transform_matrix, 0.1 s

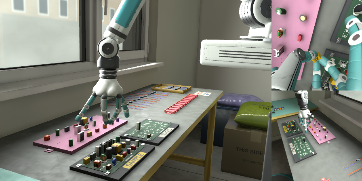R 434 359 62, 1 1 -100, -93 36 0, 7, tips 0 -11 146, 90 -29 144, 7 9 147, -7 10 146, -98 -32 141. Camera -272 999 348, 66 -73 -18, -74 -67 3
matrix: -0.363 -0.932 0.006 0.434 -0.932 0.363 0.006 0.359 -0.008 -0.004 -1.000 0.062; gripper: 0.007; thumb: 0.000 -0.011 0.146; index: 0.090 -0.029 0.144; middle: 0.007 0.009 0.147; ring: -0.007 0.010 0.146; little: -0.098 -0.032 0.141

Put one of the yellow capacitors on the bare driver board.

matrix: -0.640 -0.768 -0.004 0.398 -0.768 0.640 -0.005 0.305 0.006 0.000 -1.000 0.062; gripper: 0.000; thumb: 0.000 0.002 0.138; index: 0.089 -0.029 0.145; middle: 0.000 -0.001 0.140; ring: -0.001 0.000 0.140; little: -0.099 -0.033 0.141
